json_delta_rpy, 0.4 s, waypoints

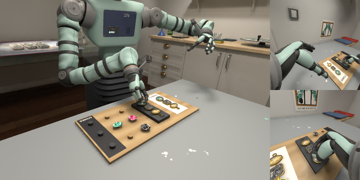R 528 -90 42, 47 40 -79, 65 -76 0, 0, tips 15 33 91, 16 43 92, 6 37 62. L 480 199 205, 3 -80 -60, -99 5 -13, 81, tips 13 10 103, 18 -89 104, 3 -89 105. Camera 945 -399 316, -78 48 -40, 51 86 4

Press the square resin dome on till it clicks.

{"right": {"position": {"x": 16.9, "y": 3.0, "z": -3.2}, "rotation": {"roll": 0.1, "pitch": -0.1, "yaw": 0.0}, "thumb": {"thumb_x": 0.1, "thumb_y": 3.6, "thumb_z": -2.7}, "index": {"index_x": 1.0, "index_y": -4.4, "index_z": -2.7}, "middle": {"middle_x": 0.0, "middle_y": 0.1, "middle_z": -4.6}}, "left": {"position": {"x": -0.4, "y": 0.3, "z": 0.0}}}
